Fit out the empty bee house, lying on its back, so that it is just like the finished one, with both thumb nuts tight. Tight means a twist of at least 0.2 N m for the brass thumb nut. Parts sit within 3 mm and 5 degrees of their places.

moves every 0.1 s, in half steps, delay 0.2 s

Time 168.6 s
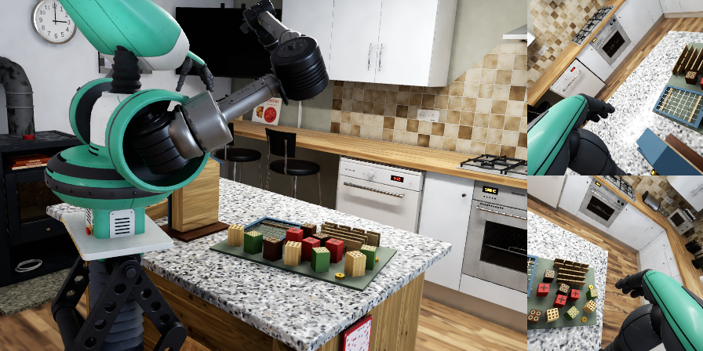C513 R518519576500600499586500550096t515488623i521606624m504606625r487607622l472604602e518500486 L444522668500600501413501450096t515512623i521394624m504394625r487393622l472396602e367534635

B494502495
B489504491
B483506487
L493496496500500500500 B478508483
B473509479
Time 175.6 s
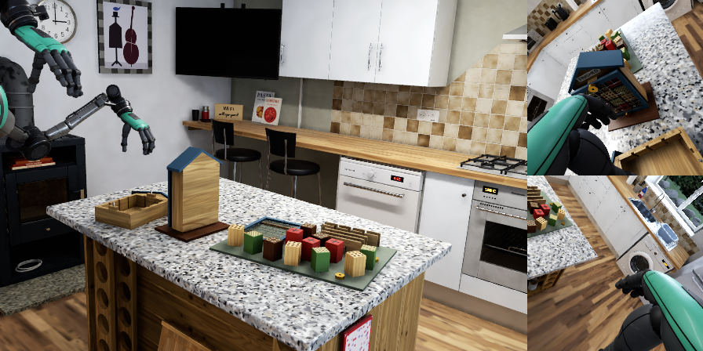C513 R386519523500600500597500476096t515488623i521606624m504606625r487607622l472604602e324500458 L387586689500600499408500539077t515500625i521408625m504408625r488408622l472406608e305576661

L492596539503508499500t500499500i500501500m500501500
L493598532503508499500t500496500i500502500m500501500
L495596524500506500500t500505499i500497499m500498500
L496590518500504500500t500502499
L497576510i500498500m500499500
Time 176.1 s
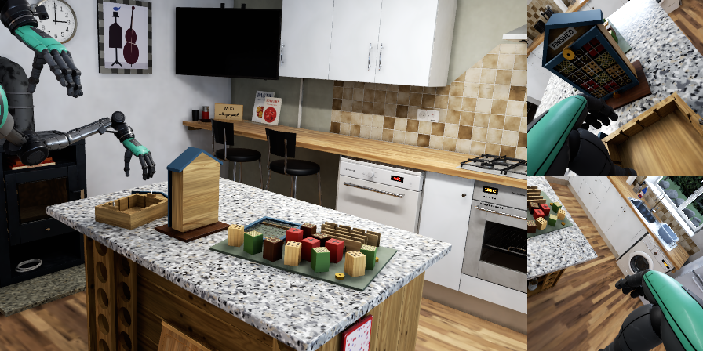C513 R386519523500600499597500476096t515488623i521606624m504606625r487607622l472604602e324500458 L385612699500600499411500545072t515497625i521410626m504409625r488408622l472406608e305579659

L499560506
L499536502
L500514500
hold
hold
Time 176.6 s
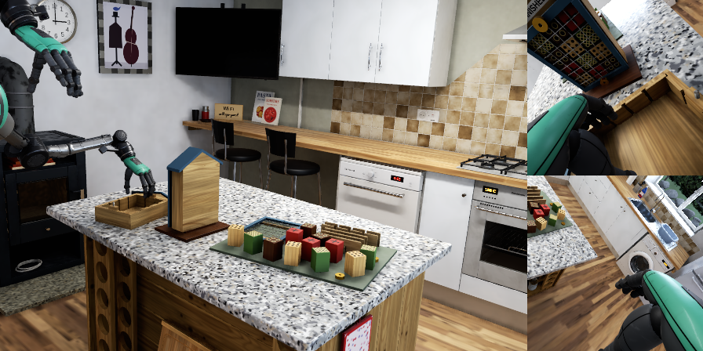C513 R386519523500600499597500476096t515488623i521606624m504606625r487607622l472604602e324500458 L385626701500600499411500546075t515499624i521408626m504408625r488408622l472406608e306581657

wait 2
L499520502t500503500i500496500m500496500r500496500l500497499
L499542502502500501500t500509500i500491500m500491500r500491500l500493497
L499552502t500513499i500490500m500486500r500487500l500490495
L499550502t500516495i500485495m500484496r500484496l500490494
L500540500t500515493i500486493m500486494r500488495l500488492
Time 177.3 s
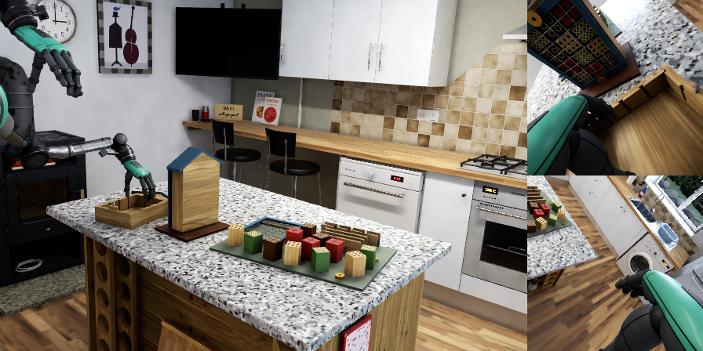C513 R386519523500600499597500476096t515488623i521606624m504606625r487607622l472604602e324500458 L385631701499600500411499546089t515505624i521401626m504402626r487401622l472402606e307582656

L500530500t498513493i500488493m500488493r500487493l501491493
L498524499t498512494i500491495r500491495l500493495
L500524500t498515492i500495497m500485494l500496497
L501518498t500518490i500497498m500483493l499496497
L501516498t501520489m500481492r500496497l499495496
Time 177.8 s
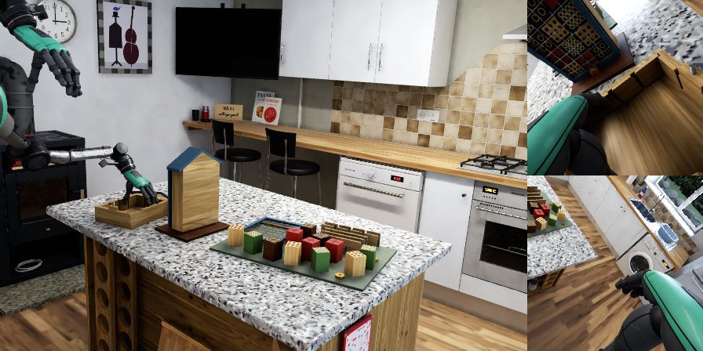C513 R385518522500600500597500476096t515488623i521606624m504606625r487607622l472604602e324500458 L384639702501600500411500545096t514513621i521384618m504392621r487384615l473389598e309583655

Lt502523488i500497499m500480492r500495497
Lt502522488i500498499m500484494r500496498
Lt501512494i500503501m499491497r500497499
Lt501503499i500507503m500496499
Lt502495501i499511504m500498500r500499500
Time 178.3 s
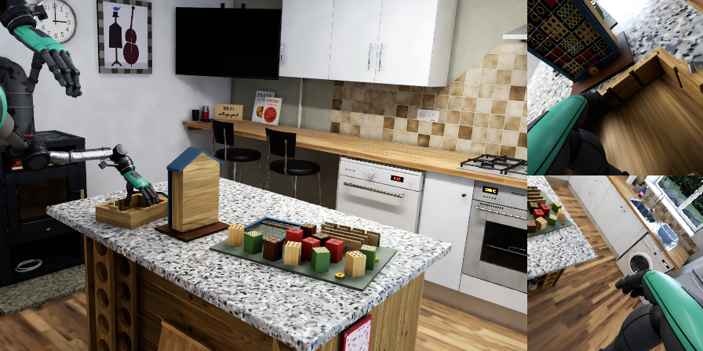C513 R386519522500600500597500476096t515488623i521606624m504606625r487607622l472604602e324500458 L385639702502600500411501545096t514511622i521382617m505390620r488381614l472384593e309583655

Lt501497501i500506503m500497500
Lt501502499i500499500m500496499
Lt500507497i500495498m500495498
Lt500510496i500495497
Lt500512496i500495498m500494498
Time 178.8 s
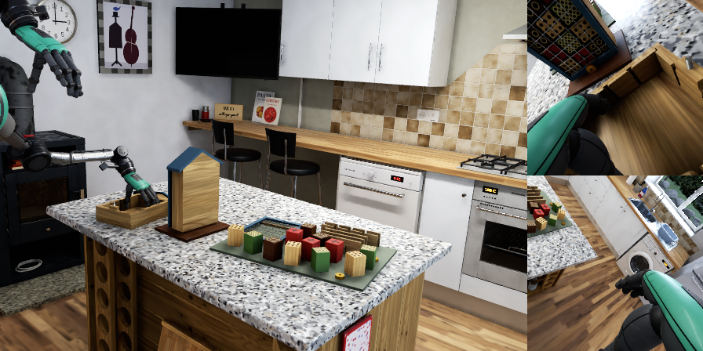C513 R386519523500600499597500476096t515488623i521606624m504606625r487607622l472604602e324500458 L385641702500600500411500546096t515507623i521390620m504388620r488380614l472384593e309583655

Lt500514495m500493498
L500496500t500515495i500497499
hold
Lt501514495
Lm500491498
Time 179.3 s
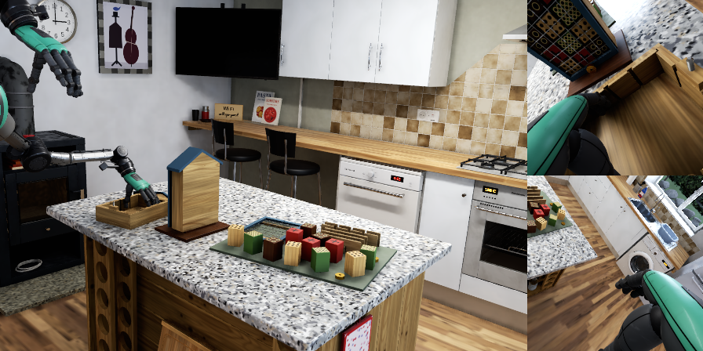C513 R386519523500600499597500476096t515488623i521606624m504606625r487607622l472604602e324500458 L385641702500600500411500545096t514510621i521383617m504390620r488381614l472384593e309583655

Lt501512495i500499500
L497498496502496501500i500499499
L495498488502492501500
L491498482501486503500t502513495m499492497
L489498477501480503500e456522485
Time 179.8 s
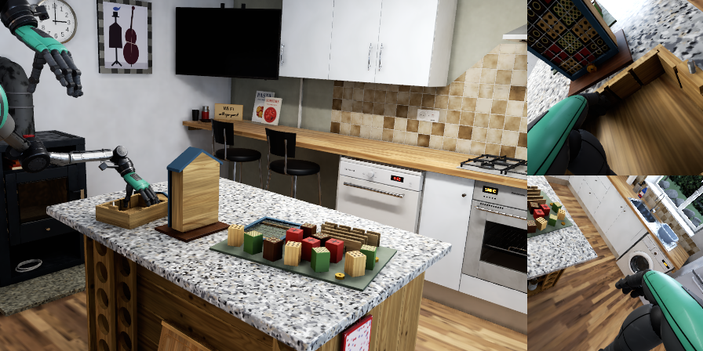C513 R386519523499600499597500476096t515488623i521606624m504606625r487607622l472604602e324500458 L384641701501600500410500543096t513512621i521383617m505389621r488381614l472384593e307585654

L487498471500476500500
L484500468500474500500m500492497
L483500467500472500500
L482500464500472500500
L482498464500472500500
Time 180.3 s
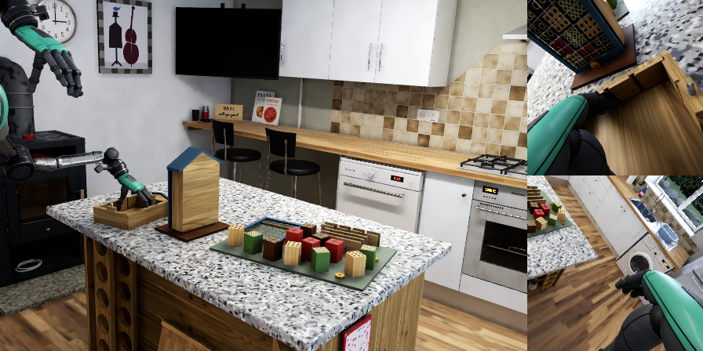C513 R386519523499600499597500476096t515488623i521606624m504606625r487607622l472604602e324500458 L381641694500600501403500523096t514515620i520384617m503385619r488380614l472384593e295592648

L483498463500472500500
L484500465500472500500
L485500466500472500500
L485500466500472500500i500499500
L485500466500472500500t500501499
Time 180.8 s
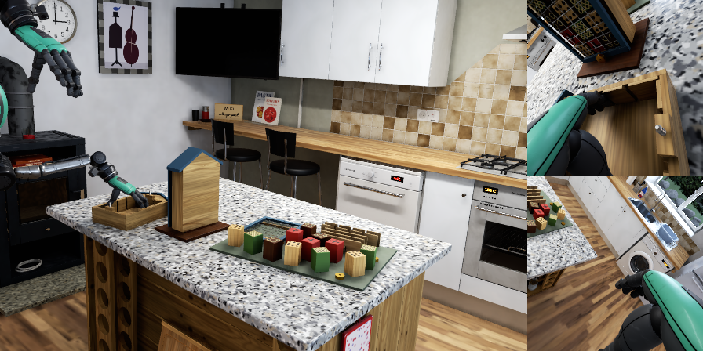C513 R386519523500600499597500476096t515488623i521606624m504606625r487607622l472604602e324500458 L377641685500600501400500496096t515524616i521382616m504381617r488380614l472384593e284598638

L486500469500474500500
L487502471499476502500
L488500474499478502500t504503499
L489500477500482500500t505503499e484506479
L493500483500488500500t505504498e486502489
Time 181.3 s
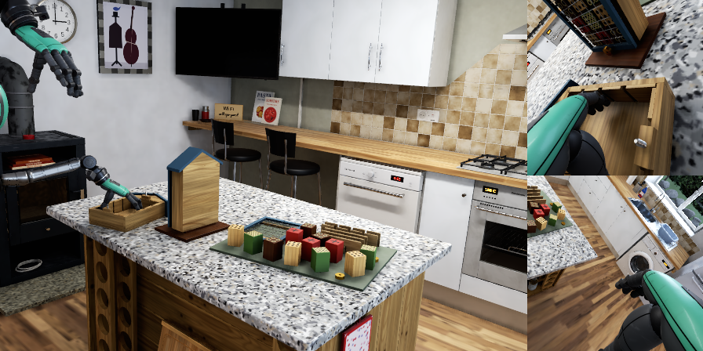C513 R386519523500600499597500476096t515488623i521606624m504606625r487607622l472604602e324500458 L373640677500600501404500473096t512523616i521381616m504381617r488380614l472384593e279602628

Lt505504498e493500496
Lt505505498
Lt504504498
hold
Lt502503498
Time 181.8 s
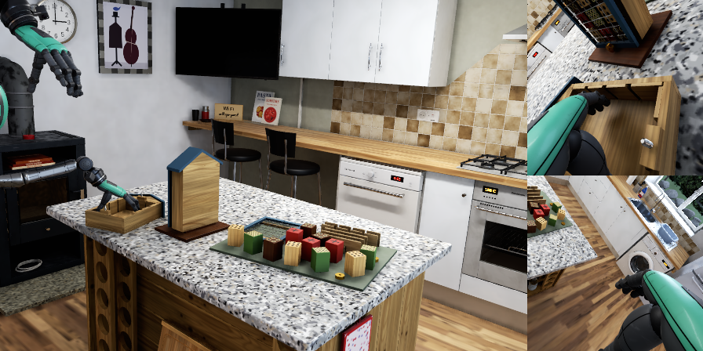C513 R386519523500600499597500476096t515488623i521606624m504606625r487607622l472604602e324500458 L373641675500600501405500468096t516525616i521381616m504381617r488380614l472384593e277602627

Lt501503498
hold
Lt500502499
Lt499498501
Lt499496503i501503503m501502501r499508503l500501501
Lt499492506i502509506m501506504r499543502l501520511
Lt499489507i503511507m502510507r501573478l504556509
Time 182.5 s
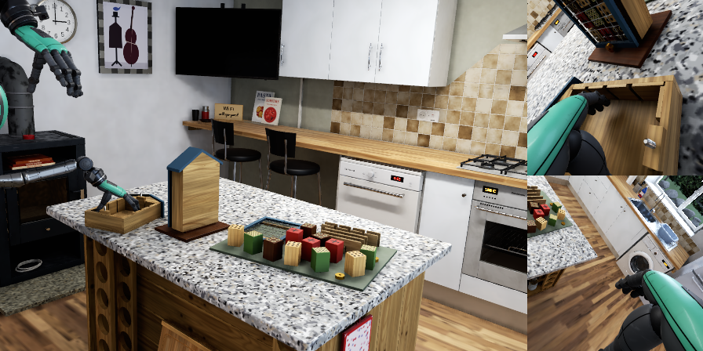C513 R386519523500600499597500476096t515488623i521606624m504606625r487607622l472604602e324500458 L373641675500600501405500468096t517526615i521381616m504381617r488381614l472384593e277602627

Lt502490505i502510505m502510506r503564453l507572481
Lt499493503m501507504r502532457l506551455
Lr501505476l503520463
Lr501501491l500502484
Ll500500497
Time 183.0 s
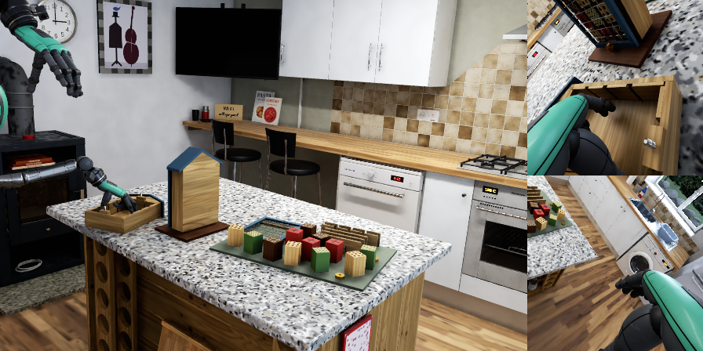C513 R386519523500600499597500476096t515488623i521606624m504606625r487607622l472604602e324500458 L373641675500600501405500468096t516513623i524394624m506393625r490459573l479462570e277602627

Lr500500498l501500498
Lr500500499l501500498
Lr500500499
Lt500494501i500504501m500502499l500499498
L500490500t500488502i500511502m500507500
L500478500t500485501i500515501m500512500
L498464499t500487500i500512500m500513500
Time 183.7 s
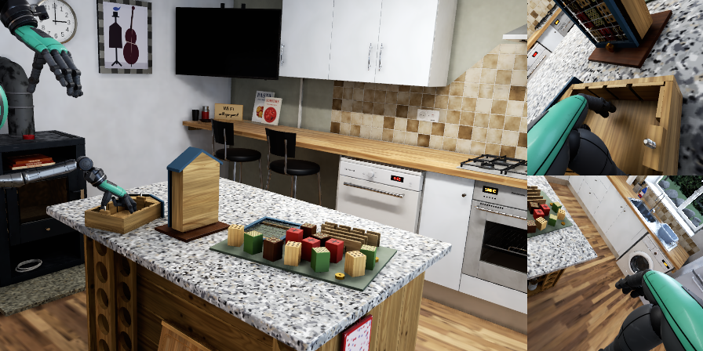C513 R386519523500600499597500476096t515488623i521606624m504606625r487607622l472604602e324500458 L372640675500600501405500468096t515509624i524397625m506395625r490460566l479461560e277602627

L498454499t500490500i500510500m500512500
L498448504500508500500t500489500i500511500m500512500
L495448511500518500500t500486500i500511500m500512500
L489458522500526500500t500487500i500511500m500512500
L484472532498532499500i500505500m500512500
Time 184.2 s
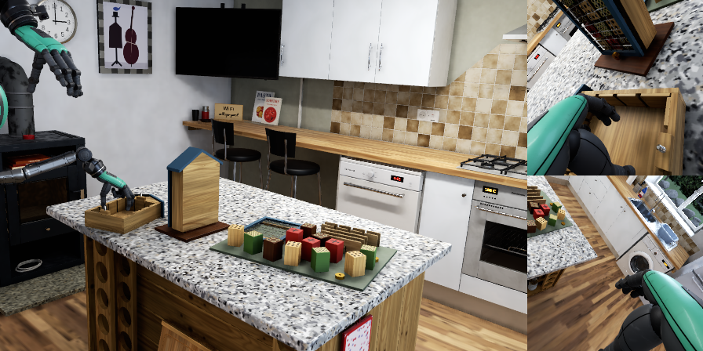C513 R386519523500600500597500476096t515488623i521606624m504606625r487607622l472604602e324500458 L372630675500600501404500472057t515489625i524418626m506415625r490460566l479461560e277600631

L479484539497534501500t500498500i500506500m500505500
L477490542500536500500t500502500i500502500
L477496542500536500500t500495499i500505499m500502499r500500499l500500499
L477498542500534500500t500499500i500501500m500501500r499500500
L477500542500534500500t500496499i500503499m500502499
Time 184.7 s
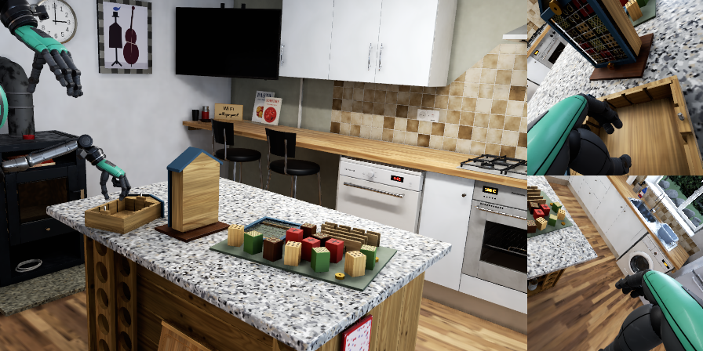C513 R386519523500600499597500476096t515488623i521606624m504606625r487607622l472604602e324500458 L367624685500600501400500502038t515480625i524428626m506426625r490460566l479461560e277593642

L477502542500534500500t500501500i500499500m500501500
L480510537498532499500
L483516530498530499500r501500500
L489514517500520500500
L496506507
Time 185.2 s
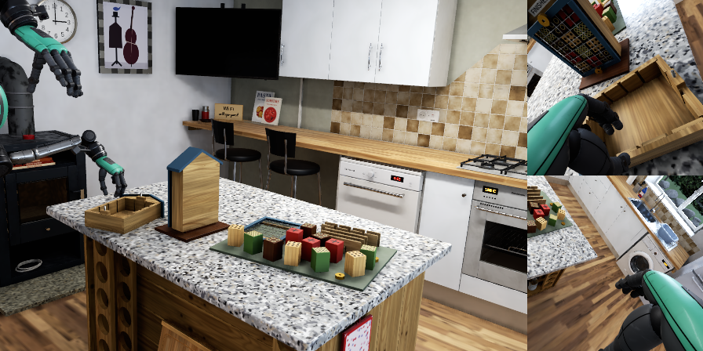C513 R386519523500600500597500476096t515488623i521606624m504606625r487607622l472604602e324500458 L362625695500600500405501532034t515477624i524429625m506428625r489460566l479461559e281587650

hold
Ll500500501
hold
hold
L500502500
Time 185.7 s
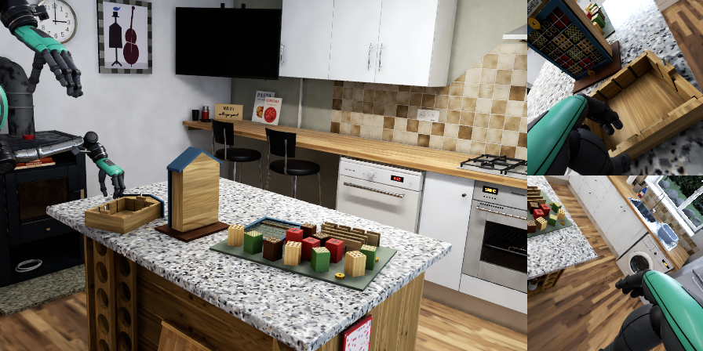C513 R386519523500600499597500476096t515488623i521606624m504606625r487607622l472604602e324500458 L361627697500600500407500538034t515478624i524429625m506429625r490460566l479461560e281587651

hold
L500502500
hold
hold
L501512498
L501526498502502501500
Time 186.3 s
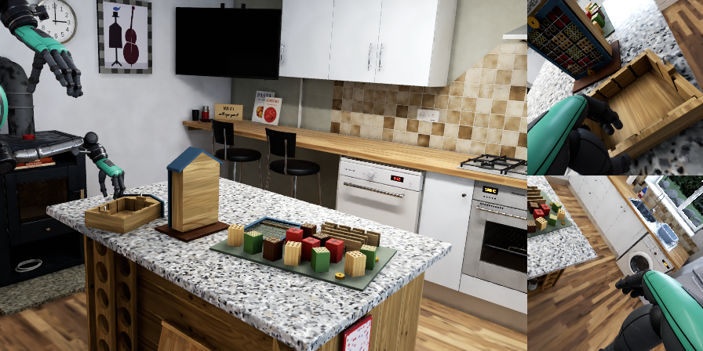C513 R386519523500600499597500476096t515488623i521606624m504606625r487607622l472604602e324500458 L361627697500600500407500538034t515478624i524429625m506429625r490460566l479461560e281587651

L501534498
L500534500
L500530500
L500522500
L498512499
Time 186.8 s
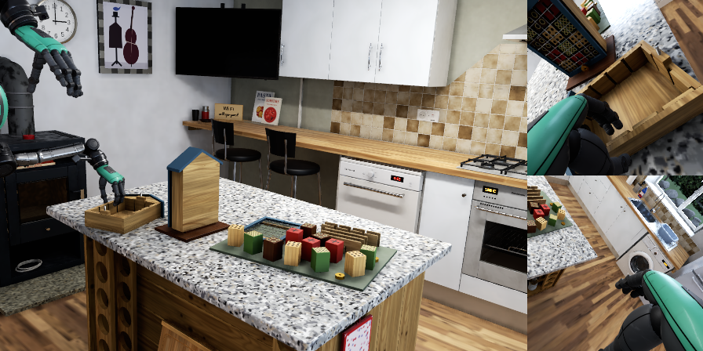C513 R386519523500600499597500476096t515488623i521606624m504606625r487607622l472604602e324500458 L361635697500600501408499538034t515478624i524429625m506429625r490460566l479461560e282588649

hold
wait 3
Lt500498500i500502500m500502500
Lt500496500i500504500m500504500
Lt500496500i500504500
Lt500496500i500504500m500504500
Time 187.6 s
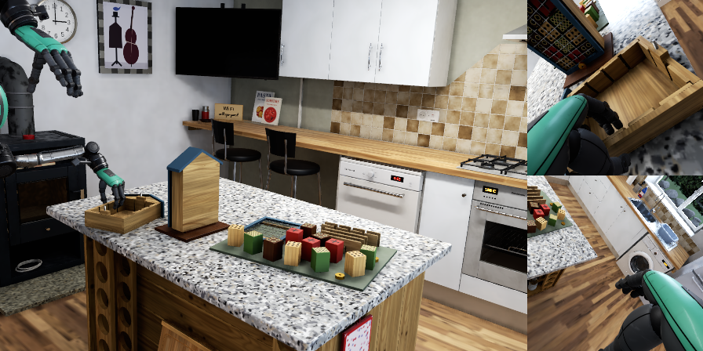C513 R386519523500600499597500476096t515488623i521606624m504606625r487607622l472604602e324500458 L361637697500600501408499538032t515477624i524430625m506430625r490460566l479461560e282589649

Lt500496500i500504500m500504500
Li500504500m500504500
Lt500496500i500504500m500504500
Li500504500m500504500
Lt500496500i500505500m500504500
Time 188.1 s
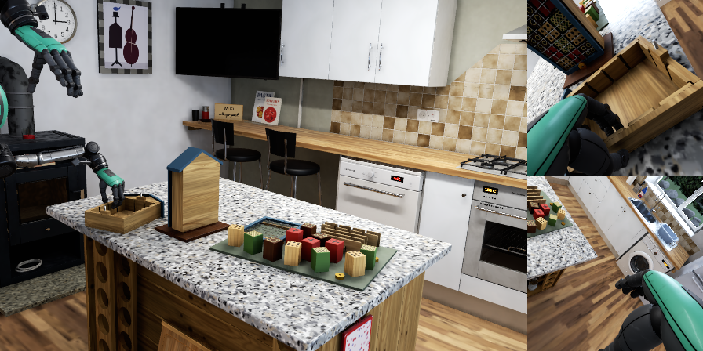C513 R386519523500600499597500476096t515488623i521606624m504606625r487607622l472604602e324500458 L361637697500600501408499538020t515471624i524436625m506436625r490460566l479461560e282589649

Lt500496500i500505500m500504500
L500500500t500496500i500499500m500499500
Lt500498500i500499500
Lt501490497i499507498m500505498r500500499l500500499
Lt502479492i498513496m500512496r500500497l501500497
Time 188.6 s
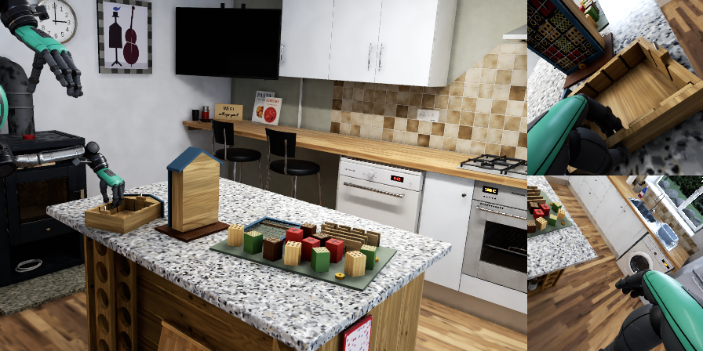C513 R386519523500600499597500476096t515488623i521606624m504606625r487607622l472604602e324500458 L361637697500600501408499538013t515466625i524439626m506439625r490460566l479461560e282589649

L501500498500498500500t503472486i497517493m499515493
L499498488500490500500t503472487r500500497l501500497
L497498474500482500500i497516494m499514494r500500497l500500498
L494498457500476500500l500500498
L492498447500474500500t505471487r500500497l500500498
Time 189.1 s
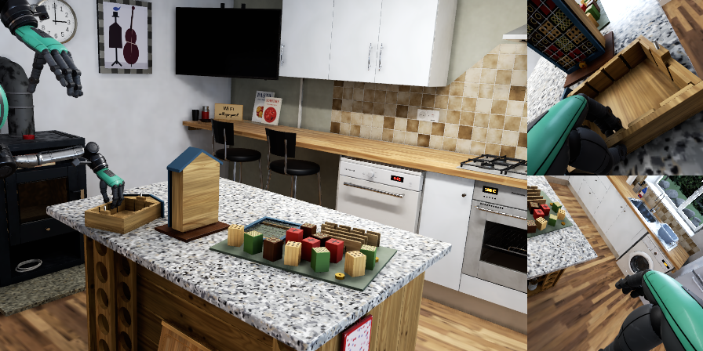C513 R386519523499600499597500476096t515488623i521606624m504606625r487607622l472604602e324500458 L361637695500600501406500534008t515464624i524442625m506441624r491460562l479461556e280590646

L492500443500474500500
L494500439500474500500m499514493r499500497l500499498
L495498437498472499500
L497500438498472499500r500499498l500499498
L499498439500472500500e471512450
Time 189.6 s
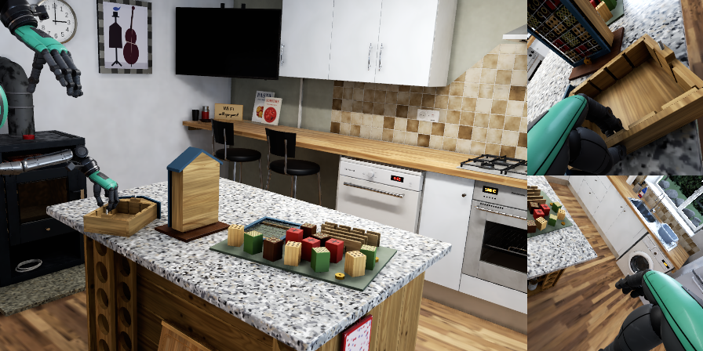C513 R386519523500600499597500476096t515488623i521606624m504606625r487607622l472604602e324500458 L359637681500600501401500511008t514465624i524442625m506441625r490460558l479460553e270596633

L500498440499472502500e463498466
L504500437499472502500r499499499l500499499e459486480
L505500436500472500500e461482488
L507500435500472500500e468486489
L512500435500472500500t506471487r500498499e480492490
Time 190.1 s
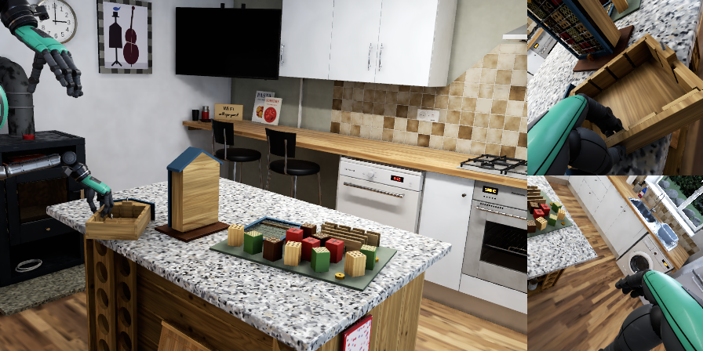C513 R386518523500600499597500476096t515488623i521606624m504606625r487607622l472604602e324500458 L360637665500600501401500485008t514465624i524442625m506441625r490459556l478459551e260595625

L517500433497472501500e490496493
L521500435498472499500e502500496
L524498441500472500500e513510495
L527498449500472500500e524516496
L527498458500478500500e527514504
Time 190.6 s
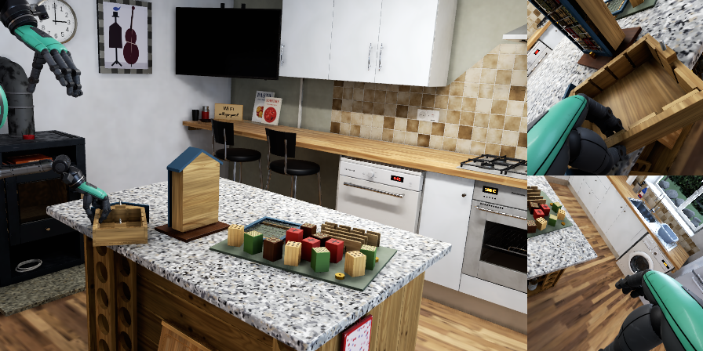C513 R386519523500600499597500476096t515488623i521606624m504606625r487607622l472604602e324500458 L363637649500600501408501460008t514465624i524442625m506441625r490457556l478458551e258595622

L525498468500484500500e525510512
L513498482500490500500e517506511
L505498494e506502505
hold
Lt507471486
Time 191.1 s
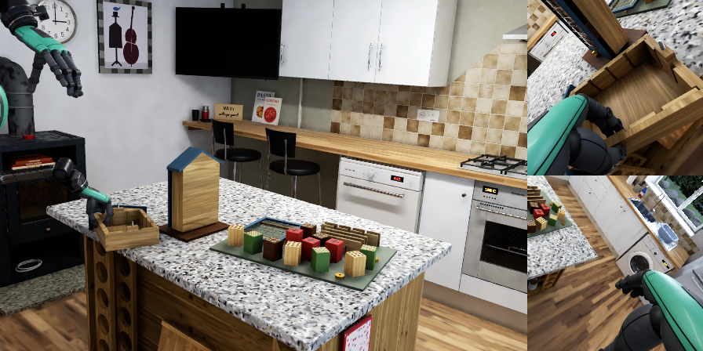C513 R386519523500600499597500476096t515488623i521606624m504606625r487607622l472604602e324500458 L369637640500600501416501446008t514465624i524442625m506441625r490457555l478458551e263597624

hold
hold
hold
L499496502
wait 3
L506498487499492502500e513504506
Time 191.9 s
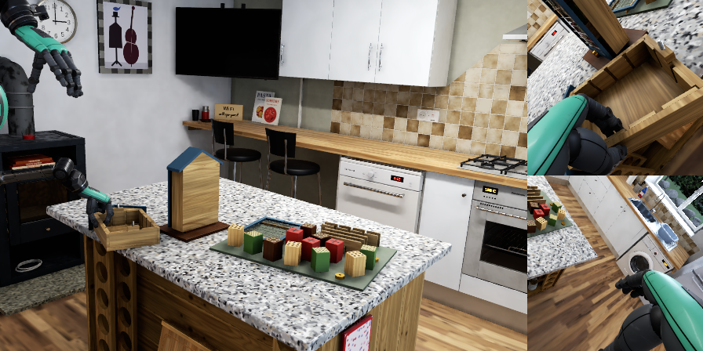C513 R386519523500600499597500476096t515488623i521606624m504606625r487607622l472604602e324500458 L369637640500600501416501446008t515465624i524442625m506441625r490457555l478458551e263597624

L517498475497484501500e524508514
L527498467498482499500e537512516
L535496461500484500500e546520502
L539496457500484500500e556524494
L543496454500484500500e563526490
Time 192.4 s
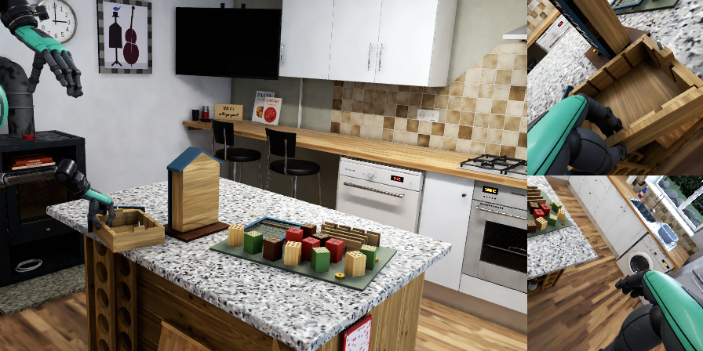C513 R386519523500600499597500476096t515488623i521606624m504606625r487607622l472604602e324500458 L374637634500600500422500437008t515465624i524442625m506441625r490457555l478458551e270600626

L545498453500486500500e563526484
L545496453500488500500
L545496453500490500500
L544496455499490502500t503471487i496517493
L544496455499492502500
